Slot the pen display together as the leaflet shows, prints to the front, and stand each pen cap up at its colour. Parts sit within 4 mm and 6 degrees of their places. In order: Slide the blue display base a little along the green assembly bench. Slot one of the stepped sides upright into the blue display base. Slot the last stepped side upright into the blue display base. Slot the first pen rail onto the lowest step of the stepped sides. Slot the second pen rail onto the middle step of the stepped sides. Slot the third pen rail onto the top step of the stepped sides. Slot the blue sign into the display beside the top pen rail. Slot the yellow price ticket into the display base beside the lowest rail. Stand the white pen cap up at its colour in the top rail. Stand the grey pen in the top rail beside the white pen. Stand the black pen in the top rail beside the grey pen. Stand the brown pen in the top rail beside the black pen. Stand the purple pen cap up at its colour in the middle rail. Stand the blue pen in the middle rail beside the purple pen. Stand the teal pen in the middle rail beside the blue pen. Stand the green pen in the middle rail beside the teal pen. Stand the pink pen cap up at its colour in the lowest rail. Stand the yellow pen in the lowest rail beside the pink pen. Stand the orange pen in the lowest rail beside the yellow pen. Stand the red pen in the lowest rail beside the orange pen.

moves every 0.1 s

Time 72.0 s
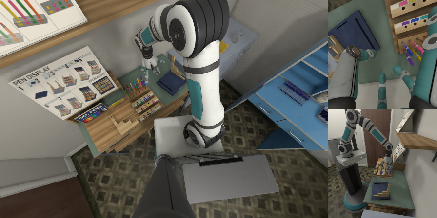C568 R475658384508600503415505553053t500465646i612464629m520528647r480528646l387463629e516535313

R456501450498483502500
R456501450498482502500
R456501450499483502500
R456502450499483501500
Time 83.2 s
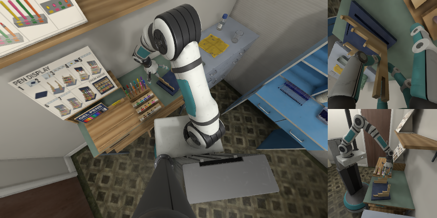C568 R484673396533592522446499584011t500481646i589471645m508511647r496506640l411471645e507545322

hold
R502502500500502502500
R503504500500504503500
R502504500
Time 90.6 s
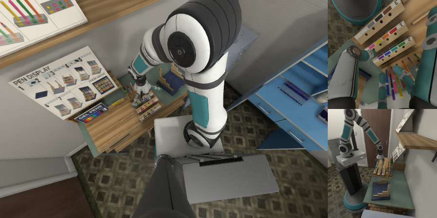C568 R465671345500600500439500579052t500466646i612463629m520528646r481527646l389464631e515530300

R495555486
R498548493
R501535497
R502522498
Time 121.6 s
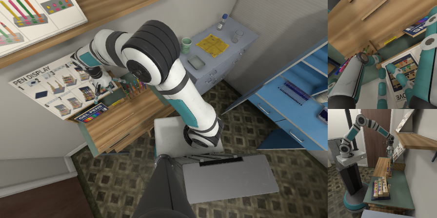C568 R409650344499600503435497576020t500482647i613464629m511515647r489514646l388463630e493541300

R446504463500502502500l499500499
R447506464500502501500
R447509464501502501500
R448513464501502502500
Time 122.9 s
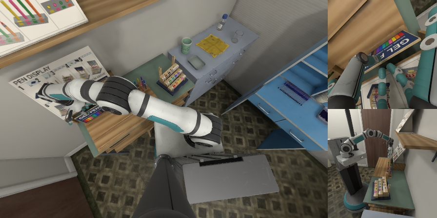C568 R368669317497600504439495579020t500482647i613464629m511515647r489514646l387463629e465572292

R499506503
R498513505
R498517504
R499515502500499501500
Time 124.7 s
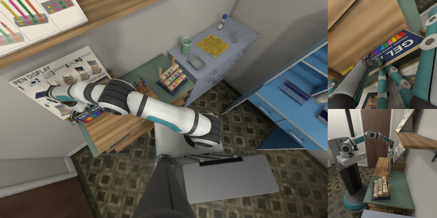C568 R367676319496600504438494578006t500489648i613464629m507508649r493508649l387463629e463578294

Rt500511493i495501504m493491491r506492493l505502504
Rt500517490i494502505m490488490r509489489l506502505
Rt500516490i494502505m490488490l506502505
R502497499i494502505m491487490r510488490l506502505
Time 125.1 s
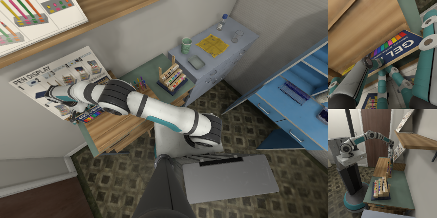C568 R367677319496600504438495578003t500491646i607465634m506508647r494508647l393465634e463578294

R502489499i494502505r509488491l506502505
R502480498i494502505l506502504
R503470499501500501500i494502504l506502504
R505462500502500502500i494502504l506502504
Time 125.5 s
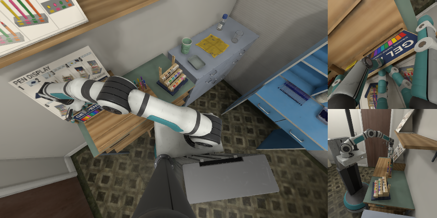C568 R368667319495600505438493578003t500491646i600467640m506508647r494508647l400468639e465573293

R511455504505500505500i495502503l507502504
R517451507508500508500i495502503l507502504
R527451513507499507500i495502503l507502504
R537454520505499504500i496501502r509489491l506502503
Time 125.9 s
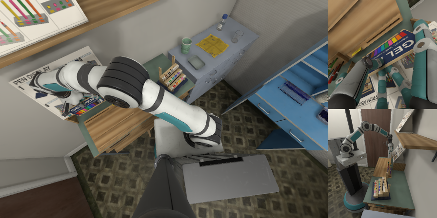C568 R376647324485598514439480577003t500491646i594470643m506508647r494508647l408470644e477553291

R545461527503499503500
R549468529503499502500i497501501
R552475531503498501500
R553479532503498501500i497501501
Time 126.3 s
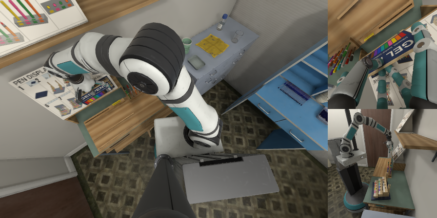C568 R397634337481597518438474574003t500491646i591471644m506508647r494508647l411471645e495537291

R555484533503498502500
R556487533504498502500
R556490533504499502500
R556493533504499502500
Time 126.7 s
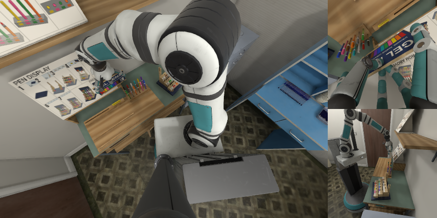C568 R420630352477595522437468571003t500491646i589471645m506508647r494508647l411471645e513528291

R556495533504498502500
R557496533503498502500
R557496533503498502500
R556497533504498502500
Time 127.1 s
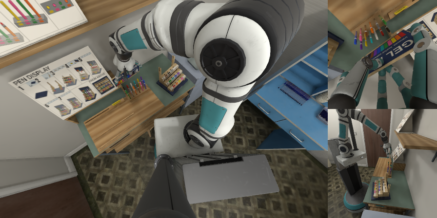C568 R444628367472592526436462567003t500491646i589471645m506508647r494508647l411471645e526524288

R556497533504498502500
R557497533504499502500
R557497533504499502500m490487490r509490492
R557497533503498502500
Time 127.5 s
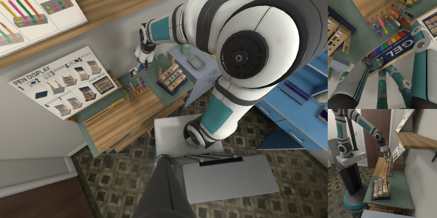C568 R468628382468590530436456563003t500491646i589471645m506508647r494508647l411471645e534522287

R556497534503498502500
R556497534503498502500
R556497533501499500500
R556497534498499496500
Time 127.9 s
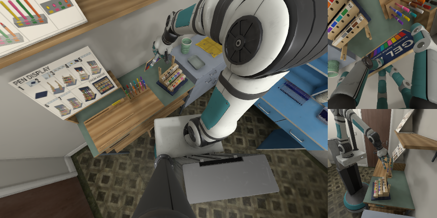C568 R492627397465589530435454561003t500491646i589471645m506508647r494508647l411471645e537523290

R552498531496499494500
R546498527496499495500
R533501519
R520504511500500498500
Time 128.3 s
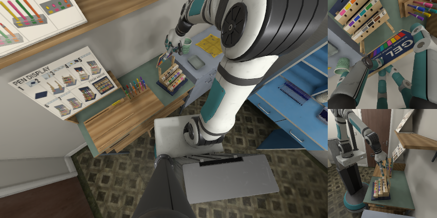C568 R509627408470592525432461562003t500491646i589471645m506508647r494508647l411471645e539525300

R509504504
hold
R501499499
hold
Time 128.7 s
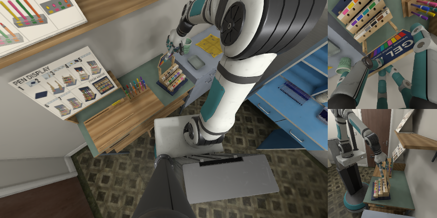C568 R511628409471592526432461562003t500491646i589471645m506508647r494508647l411471645e539526301

hold
R501501499
R501503499500500501500
R501504498t499515490m489486489r509491493
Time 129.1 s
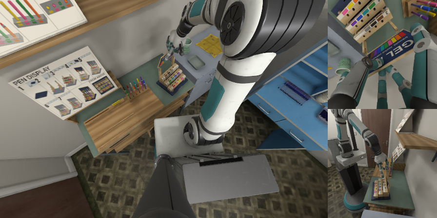C568 R511629409470592526432461562003t500491646i589471645m506508647r494508647l411471645e539526302

R501504498500500501500
R501503498
R501503499
R501503499
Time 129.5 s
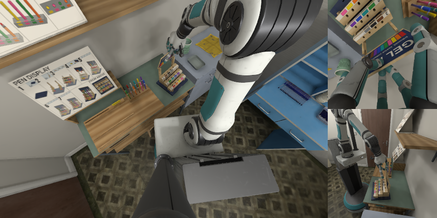C568 R510631409470592526432460562003t500492646i589471645m505508647r494508647l411471645e539526303

R501504499
R501504499
R501504499
R501503499
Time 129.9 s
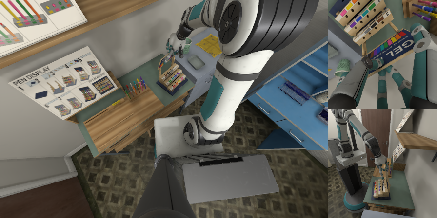C568 R510633409470592526432460562003t500492646i589471645m505508647r494508647l411471645e539527304

R501502499
R501501499
R501501499499500499500
R501500499498500498500
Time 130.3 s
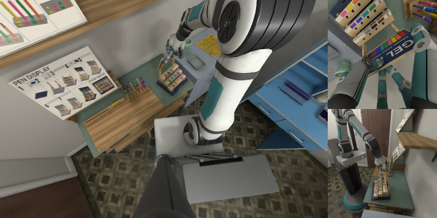C568 R510635409471592525432462562003t500492646i589471645m505508647r494508647l411471645e539527304

R501499499498500498500
R501498499498500498500t499515491
R501498500498500498500
R500499500t499515491
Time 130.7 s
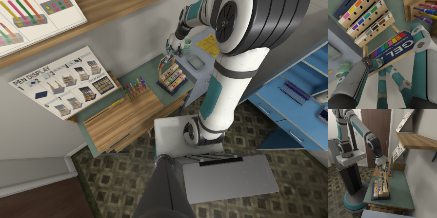C568 R510634409474594522431466563003t500491646i589471645m505508647r494508647l411471645e538527306

R500500500499500499500t499515490
Rt499515490
Rt499515490
Rt499515491
Rt499515491
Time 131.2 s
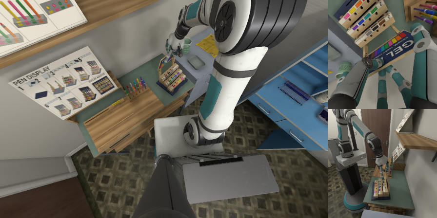C568 R510635409474594521430467564003t500491646i589471645m505508647r494508647l411471645e538528306

R500498500499500499500t499515490
R498498502497500497500t499515490
R497498503496500496500t498515490
R496498503496500495500t498515490
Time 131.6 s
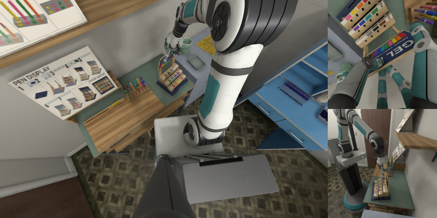C568 R509634410479596517429473565003t500492646i589471645m505508647r494508647l411471645e537529309

R496498503496500495500t498515490
R497499503496500496500t498515490r508491493
R497500503496500496500t498515490
R497499503497500496500t498515490
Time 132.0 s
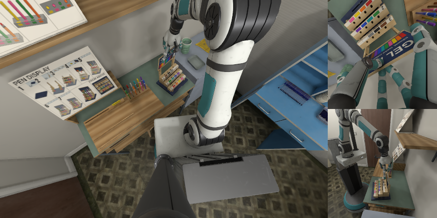C568 R507634412486598511427482566003t500492646i589471645m505508647r494508647l411471645e534531313

R497500503497500496500t498515490
R497501503497500496500t498515490
R497502502497500496500t498515490
R498502502497500497500t498515490
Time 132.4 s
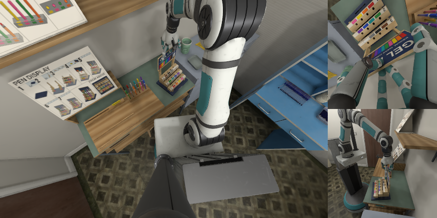C568 R505635413491599507427489567003t500492646i589471645m505508647r494508647l411471645e532533317

R499503502497500498500t498515490
R499504501t498515490
R499504500t498515490
R500504499t498515490m489485488
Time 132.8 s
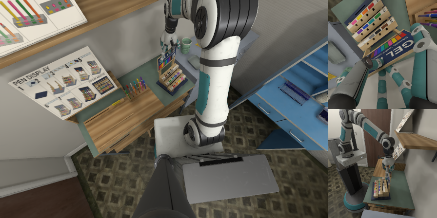C568 R505638414493600504426492567003t500492646i589471645m505508647r494508647l411471645e531535320

R500504500t498515490
R500504500t498515490
R501504500t498515490
R501503499t498515490
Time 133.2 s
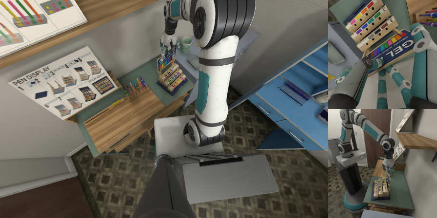C568 R504640414493600504426492567003t500492646i589471645m505508647r494508647l411471645e531536321

R501501499t498515490
Rt498515490
R501499499t498515491r509492494
Rt498515491
Rt499510494m492490493r506495496
Rt500502499m498498499r501499499
Rt500499500m500501500r500500499
hold
Rt500499499m500500499r500500499
Rm501500499r500501499
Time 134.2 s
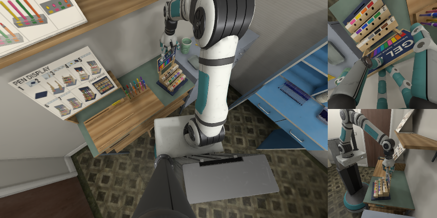C568 R504640414493600504426492567007t500489647i589471645m506510648r492510647l411471645e531536321

Rt500497499m502502499r498503499
Rt500496500m502503500r498503500
hold
Ri511497494m501502500l489497494
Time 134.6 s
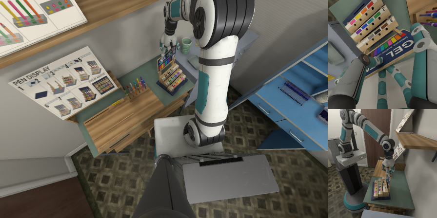C568 R504640414493600504426492567014t500486646i589471645m508512647r491512647l411471645e531536321

Ri516495491l484495491
R501498499r501500500l486495492
R502495499i512496491l488496491
R503487498i509497492l491497492
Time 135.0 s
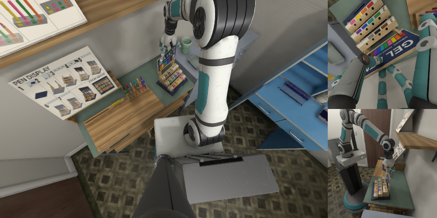C568 R504640414493600504426492567015t500485646i605466636m509513647r491513647l396466636e531536321

R505482495i507497494l492498493
R510482488i505498496
R512489477501501500500l497499498
R506500461i501500499m500499500
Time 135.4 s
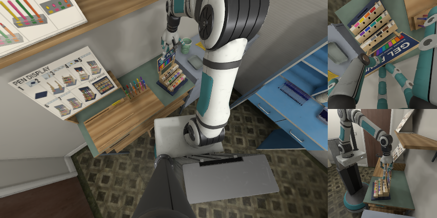C568 R507634409493600505427491567015t500485646i613463629m509513647r491512647l388464629e533532314

R495511449501501501500
R479518447501502502500
R468521450501502502500
R461523455502502502500
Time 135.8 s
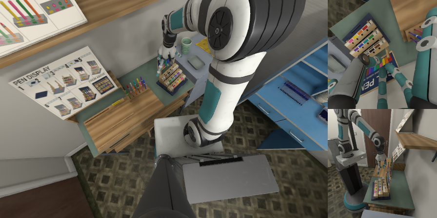C568 R499641388491599508429488569014t500485646i611464631m509512647r491512647l387463629e533526301

R458523457502502502500i503499497
R456522459502502503500
R455521461502502503500
R453522463502502503500
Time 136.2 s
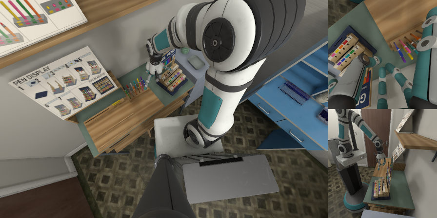C568 R480651370489599512431484571014t500485646i612464630m509512647r491512647l387463629e529525295

R452522464502503503500
R451522465502503503500
R450523467503502503500
R450523468503502503500
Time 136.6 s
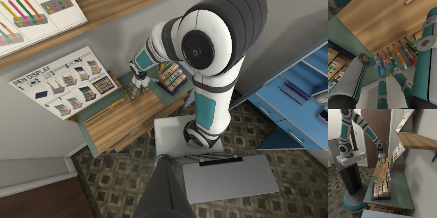C568 R458661355486598516435479573014t500485646i612464630m509512647r491512647l387463629e519527296

R449523469502502503500
R448523471502502503500
R447524473503502503500
R446524477503502503500
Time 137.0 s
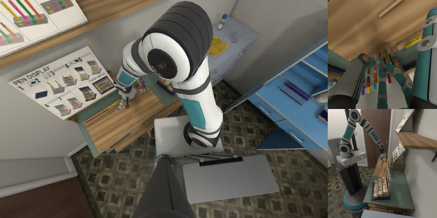C568 R435672343484596521438474574014t500485646i612464630m509512647r491512647l387463629e503534296

R444525481502502503500
R443526487502502503500
R445525494
R451522504501501502500
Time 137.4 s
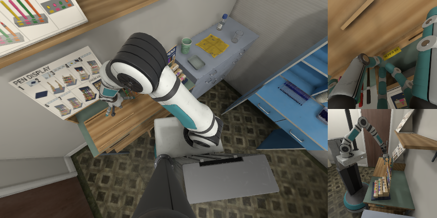C568 R411683337482595524441470575014t500485646i612464630m509512647r491512647l387463629e485546297

R461518511
R477514511
R490510507
R498504504
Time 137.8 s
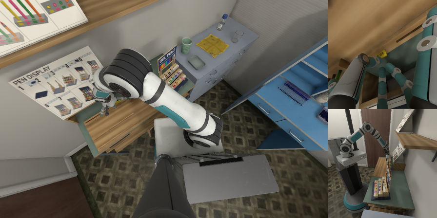C568 R399690340481595524442469575014t500485646i612464630m509512647r491512647l387463629e477556299

hold
hold
hold
R498507502
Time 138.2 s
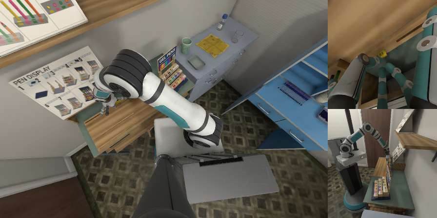C568 R399690341481595524442469575014t500485646i612464630m509512647r491512647l387463629e477556300

R496515504
R497518504
R499515502
R500508500500500500500
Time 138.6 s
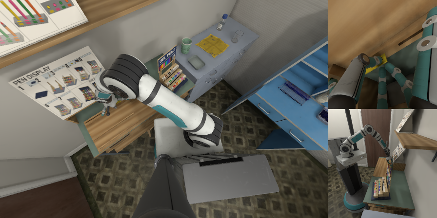C568 R398698342481595524442469575014t500485646i612464630m509512647r491512647l387463629e474562301

R501502499
hold
hold
Rt500501501i501500499m499498500r501498500
Rt500504501m497496500r503495500
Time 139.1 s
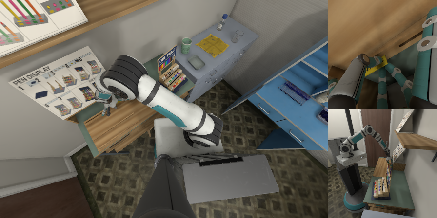C568 R398698342481595524442469575013t500485647i611464631m508511647r492512647l387463629e473563302

Rt500505500
Rt500506499m496495499r504495499
Rt500506499i502499498m496495500r505494501
Rt500501500m495495502r505494502
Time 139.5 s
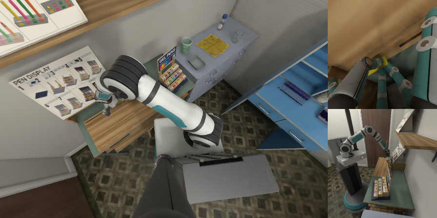C568 R398698342481595524442469575004t500490647i611464631m507508648r493508649l387463629e473563302

Rt500502498m497498498r504496499
Rt500506496i499500500m495496494r504495493l502501502
Rt500509494i496501504m494494491r506494491l505502505
Ri493502506l507502506
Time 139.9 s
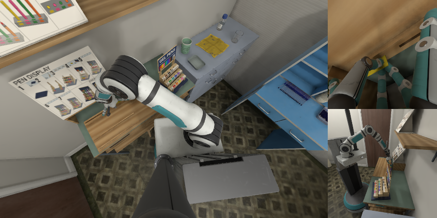C568 R398698342481595524442469575002t500492645i608465634m506507647r494507647l390464632e473563302

R501497500t500507496i493502505l507502506
R501489500i494502505r506493495l506502505
R502480499i494502504l506502505
R508473495i494502504
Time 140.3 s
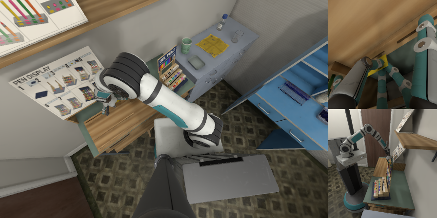C568 R398693342481595524442469575002t500492645i601467639m506507646r494507647l397467638e475560301

R518468490i496501503l504501503
R533465489i496502503
R546466492500499500500
R556473500499498499500i500500499
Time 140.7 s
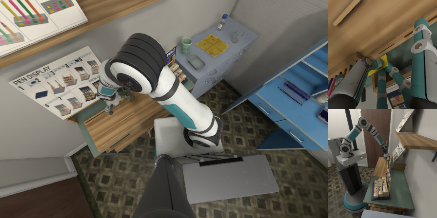C568 R413679339480595524441469574002t500492645i596469642m506507646r494507647l400467640e487545297

R560481508499498499500
R562489516500498499500i500500499
R562494520500498499500i495501502
R561498522500498499500t500506497i493502504
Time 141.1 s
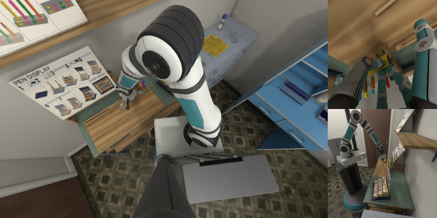C568 R440675346480595523438470572002t500492645i595469642m506507646r494507647l400467640e503534298

R561499523500498500500
R560499523500498500500i496502502
R558499522500498499500
R554499521500497499500
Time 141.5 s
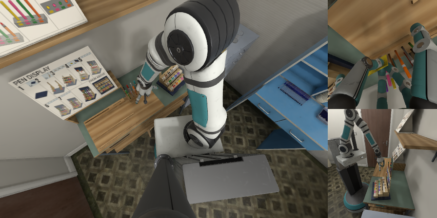C568 R465675356479595522436470571002t500492646i589471645m506507646r494507647l400467640e515530301

R551499520
R550499519500498499500
R551500519500497499500
R553500519
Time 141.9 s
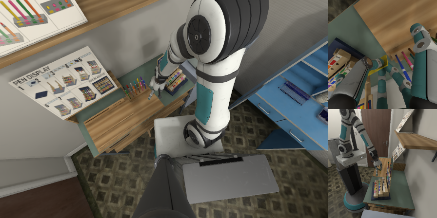C568 R486675365479596521433470568002t500492646i589471645m506507646r494507647l400467640e524528304

R556500520501498500500
R559501522501497500500
R561503522500497499500
R561506522500497499500
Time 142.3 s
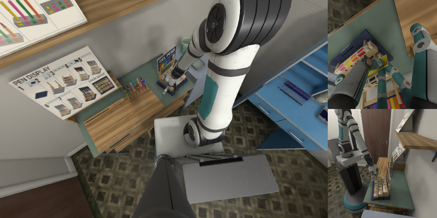C568 R511675374477595520431470566002t500492646i589471645m506507646r494507647l400467640e534529308

R558515522
R553524520500498499500
R538533514
R523538508
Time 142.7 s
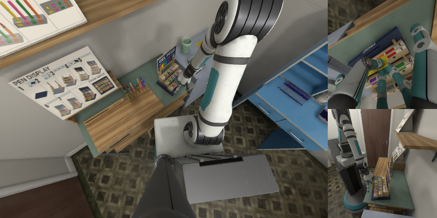C568 R530687382477595519430470564002t500492646i589471645m506507646r494507647l400467640e543535321

R509532503
R502521501501500499500
R499510500
hold
